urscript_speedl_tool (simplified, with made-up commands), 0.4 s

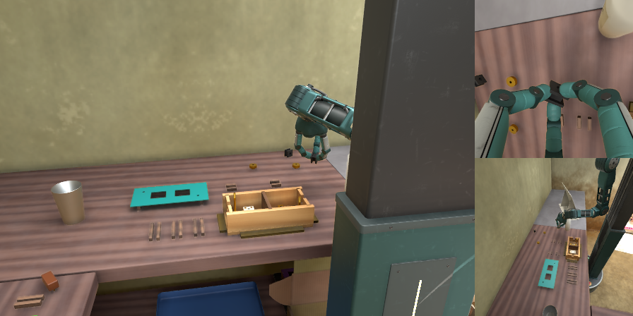R 219 422 1011, 16 94 30, -45 34 -83, 14, tips 0 -13 151, 15 9 152, -13 8 152. Base. Camera 534, -1 39 92, 100 3 0

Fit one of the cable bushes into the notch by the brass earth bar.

speedl(in_tool([0.012, 0.241, -0.082, -0.40, -0.03, -0.92]), a=5)
rq_move(254)
set_thumb([0.000, 0.000, 0.000])
set_index([0.000, 0.000, 0.000])
set_middle([0.000, 0.000, 0.000])
set_base([0.000, 0.000, 0.000])
